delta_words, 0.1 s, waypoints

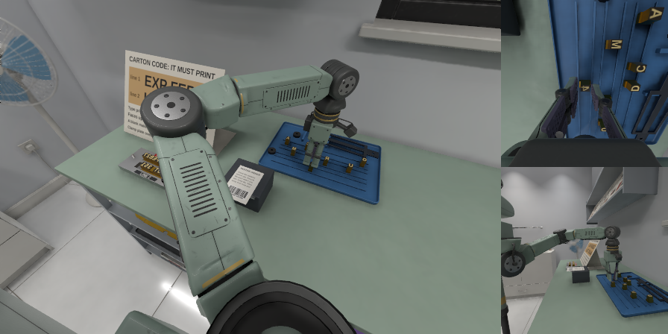R 197 437 456, 1 100 0, 44 0 90, 24. Base. Head 21 46. Camera 1318, 0 73 69, 100 0 0

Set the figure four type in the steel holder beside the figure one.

R down 14 away 2 tipaway 0 B500500500 E499500
